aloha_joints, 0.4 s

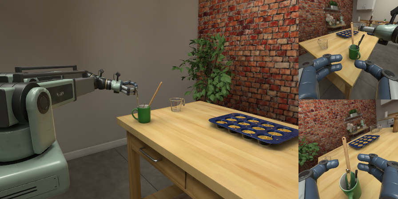R joints -55 86 225 -82 -82 -162, 635 243 216, 87 -46 -15, -49 -84 -25, 40, tips 0 -29 129, 12 28 131, -12 28 130. L joints 51 87 219 72 -104 -9, 588 473 197, 55 -79 -28, -82 -57 -2, 26, tips 0 22 129, 12 -21 131, -12 -21 131. Torso joints 691. Camera 82 -785 421, 51 83 -23, 85 -53 -2
[0.885, 1.518, 0.219, 1.258, -1.819, -0.159, 0.20, 0.000, 0.022, 0.129, 0.012, -0.021, 0.131, -0.012, -0.021, 0.131, -0.954, 1.498, 0.225, -1.427, -1.430, -2.834, 0.31, 0.000, -0.029, 0.129, 0.012, 0.028, 0.131, -0.012, 0.028, 0.130, 0.691]

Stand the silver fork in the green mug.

[0.885, 1.518, 0.219, 1.258, -1.819, -0.158, 0.21, 0.000, 0.022, 0.130, 0.012, -0.021, 0.131, -0.012, -0.021, 0.131, -0.927, 1.575, 0.185, -1.426, -1.408, -2.812, 0.32, 0.000, -0.029, 0.129, 0.012, 0.028, 0.131, -0.012, 0.028, 0.130, 0.691]
